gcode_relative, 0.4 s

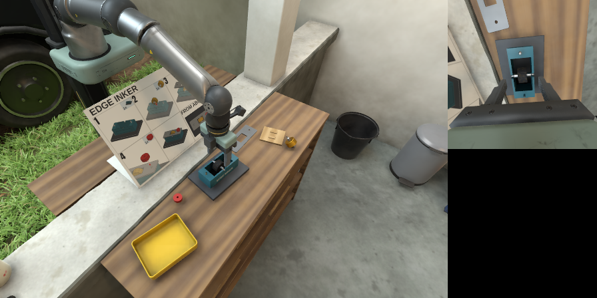R 752 -53 102, 0 0 -100, 99 -13 0, 66. Base. Camera 1079 -460 732, -40 53 -75, 80 60 0

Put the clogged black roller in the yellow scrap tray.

G91 G1 X0.6 Y0.4 Z-24.6 A0.0 B0.0 C0.5 S33.1
